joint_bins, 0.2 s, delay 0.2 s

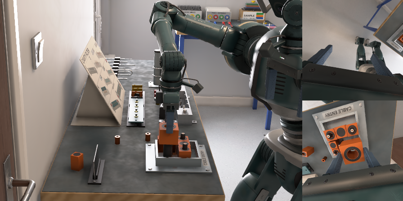R joints 112 33 -114 116 -78 72 97, 385 -108 135, 0 -1 -100, 34 94 -1, 59. L joints 6 121 26 123 -47 97 -138, 283 306 346, 0 0 -100, 0 -100 0, 110. Torso joints 415. Base. Camera 931 1109 696, -35 -87 -34, -93 36 3

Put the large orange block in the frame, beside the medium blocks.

121 126 123 127 119 122 131 110 128 128 128 128 128 128 128 255 128 128 128 128
